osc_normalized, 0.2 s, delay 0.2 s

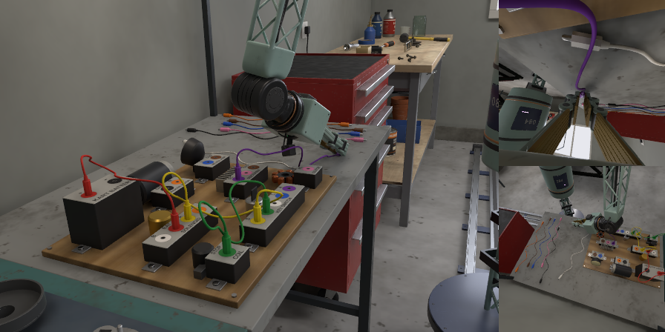R 583 -26 28, -69 -48 -54, 58 -82 0, 12. Base. Camera 1008 1030 397, -17 -92 -34, -98 20 -5

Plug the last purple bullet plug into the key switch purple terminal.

[0.003, 0.006, 0.052, -0.010, -0.004, 0.001, 1.00, 0.000, 0.000, 0.000]
